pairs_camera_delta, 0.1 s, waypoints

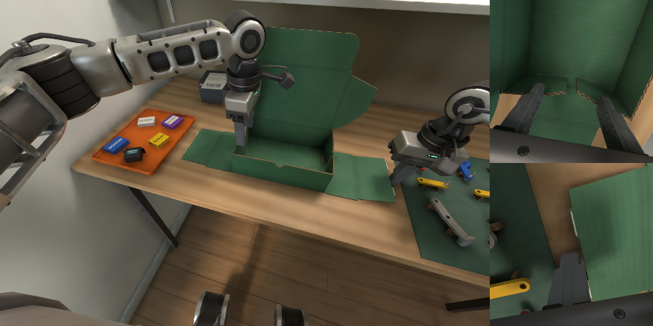R 364 39 469, -5 65 76, -96 -24 14, 0. L 0 -79 484, 1 65 76, -28 73 -62, 62. Base. Head 9 49. Camera 391, 0 -66 -75

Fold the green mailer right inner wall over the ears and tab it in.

R: position x=-12 y=-14 z=-8 rotation rx=+0.5 ry=-1.5 rz=+1.3 | L: position x=-2 y=+11 z=+10 rotation rx=-0.6 ry=+0.0 rz=+0.2 grip=+2 | base forward=+0 left=+0 turn_left=+0.0 | head pan=-0.2 tilt=-0.1
